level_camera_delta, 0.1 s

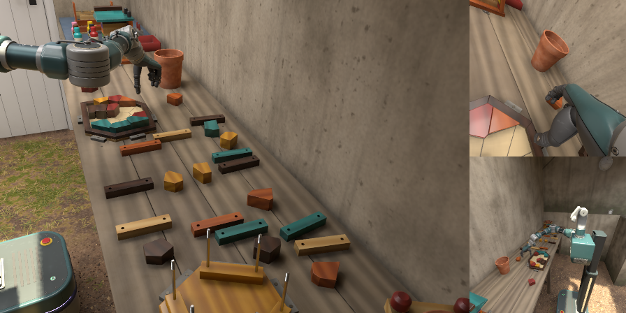R -295 539 1332, -1 100 -1, 50 1 87, 72, tips 15 3 124, 24 90 125, 6 90 125, -10 40 66, -21 39 59. Base. Camera 625, 3 52 85, 100 -5 0

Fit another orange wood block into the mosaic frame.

R554503536500524499501t500500500i500500500m500500500r500499500l501501500 B500500500
